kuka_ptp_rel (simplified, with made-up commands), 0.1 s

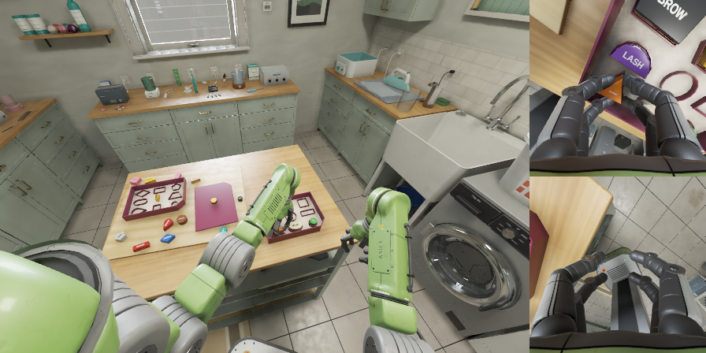R joints 0 -24 86 47 125 140 -118, 478 -226 87, 0 0 -100, -44 -90 0, 34, tips 18 -25 147, 18 25 147, -18 24 146, -18 -25 146. L joints -15 8 62 26 133 133 -65, 527 54 37, -16 3 -99, 85 -51 -16, 7, tips 19 12 146, 18 -11 146, -18 -12 146, -18 12 146. Torso joints 772. Base. Head 15 45. Camera 113 -14 744, 68 20 -71, 26 -97 -2

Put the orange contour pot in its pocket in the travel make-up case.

R: GRIP(34.8)
L: GRIP(0.0)
